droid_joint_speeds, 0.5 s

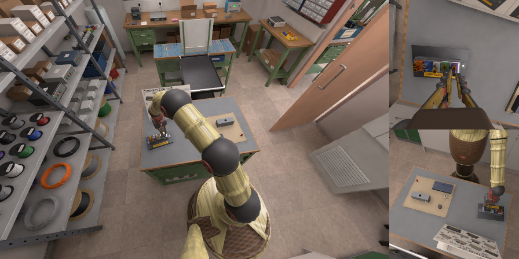R joints -27 42 27 72 0 39 12, 629 306 116, -1 0 -100, 25 -97 0, 10. Torso joints 411. Base. Camera 48 182 1028, 52 -12 -85, -22 -98 0

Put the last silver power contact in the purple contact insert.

[0.00, 0.05, 0.00, -0.03, 0.00, -0.02, 0.00, 0.81, 0.000, 0.000, 0.000, 0.000]
